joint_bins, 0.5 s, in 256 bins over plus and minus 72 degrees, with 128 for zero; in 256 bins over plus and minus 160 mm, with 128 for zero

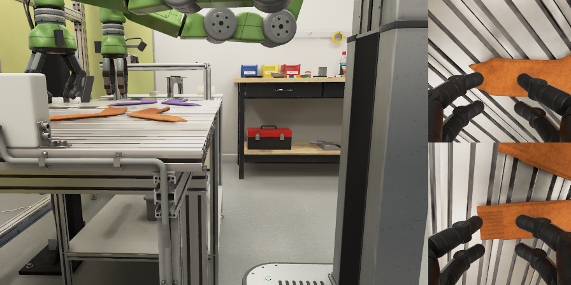R joints -10 18 62 30 125 142 35, 598 -105 863, 0 0 -100, -17 98 0, 35, tips 18 -26 147, 18 26 147, -18 26 147, -18 -26 147. L joints -9 42 37 25 48 -131 103, 665 105 862, 0 0 -100, -69 -72 0, 36, tips 18 26 147, 18 -26 147, -18 -26 147, -18 26 146. Torso joints 612. Base. Camera 276 848 891, 4 -98 -19, -100 -4 -1

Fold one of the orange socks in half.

128 127 115 136 137 116 135 72 128 128 128 128 128 128 128 128 128 128 128 128 128 125 120 131 121 139 123 73 128 128 128 128 128 128 128 128 128 128 128 128 128 128 128 128
